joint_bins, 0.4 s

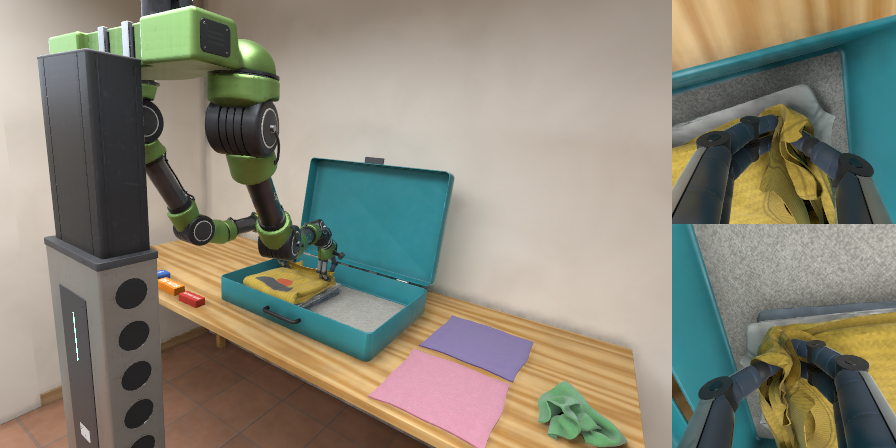R joints -21 31 58 -25 -43 -146, 716 -14 82, 17 1 -99, -99 2 -17, 2, tips 0 -7 142, 12 12 146, -12 12 146. L joints 0 23 70 17 -46 153, 713 195 83, 17 0 -99, 93 -33 16, 9, tips 0 12 144, 12 -14 146, -12 -13 146. Torso joints 680. Base. Camera -470 -846 636, 80 55 -23, 58 -82 6

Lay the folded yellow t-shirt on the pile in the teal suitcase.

129 133 119 126 133 130 61 128 110 132 128 142 132 128 142 131 127 132 120 127 133 127 62 128 135 129 128 123 128 128 123 129 128 128 128 128
